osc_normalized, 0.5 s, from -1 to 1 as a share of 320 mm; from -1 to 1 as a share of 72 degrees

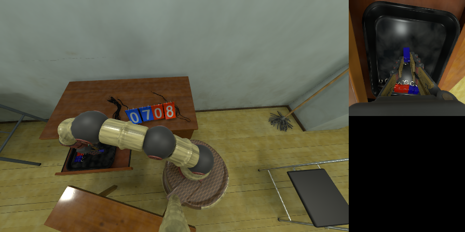R 566 471 34, 0 0 -100, -90 43 0, 19. Base. Camera 30 155 937, 39 -32 -86, -63 -78 1

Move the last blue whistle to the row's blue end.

[-0.002, 0.016, 0.069, -0.008, -0.007, 0.071, 0.77, 0.000, 0.000, 0.000]
